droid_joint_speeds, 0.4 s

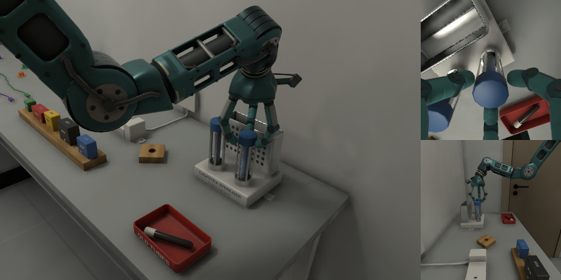R joints -28 25 84 27 -80 137, 485 273 997, 0 0 -100, -29 -96 0, 44, tips 0 -30 152, 26 15 152, -26 15 152. Torso joints 833. Base. Camera 355 -341 1352, 7 86 -51, 100 -6 4

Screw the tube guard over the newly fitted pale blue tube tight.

[0.08, 0.35, -0.61, 0.48, -0.78, -1.50, 0.65, 0.000, 0.000, 0.001, 0.000, 0.000, 0.000, 0.000, 0.000, 0.000, 0.000, 0.000, 0.000, 0.000]
